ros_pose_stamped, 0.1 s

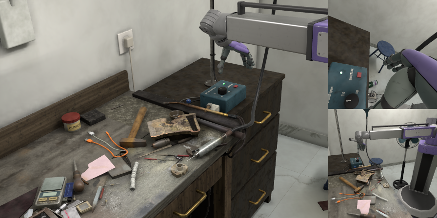R 336 -716 128, 3 -10 -99, -95 -32 0, 93, tips 15 -10 122, 21 104 119, 4 105 123, -12 105 119, -28 102 98. Camera 702 592 669, -6 -88 -46, -99 11 -7
pose: {position: {x: 0.3362, y: -0.7160, z: 0.1277}, orientation: {x: 0.813, y: -0.580, z: 0.042, w: 0.031}}
gripper: {position: 0.0931}
thumb: {thumb_x: 0.0148, thumb_y: -0.0096, thumb_z: 0.1219}
index: {index_x: 0.0212, index_y: 0.1037, index_z: 0.1187}
middle: {middle_x: 0.0042, middle_y: 0.1051, middle_z: 0.1229}
ring: {ring_x: -0.0124, ring_y: 0.1052, ring_z: 0.1193}
little: {little_x: -0.0284, little_y: 0.1019, little_z: 0.0982}

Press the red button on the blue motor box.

finished: true
